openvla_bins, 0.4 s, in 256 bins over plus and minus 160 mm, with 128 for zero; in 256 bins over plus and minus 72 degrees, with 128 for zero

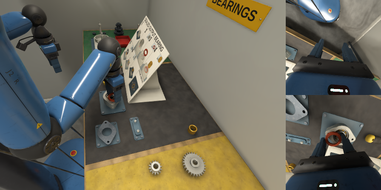R -129 1 644, -8 70 71, -65 -58 49, 51. L -422 -139 700, -9 70 71, -64 -59 49, 60. Base. Camera 537, 9 -70 -71

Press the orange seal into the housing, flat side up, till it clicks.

118 119 136 128 126 126 108 128 128 128 128 128 128 163 128 128 128
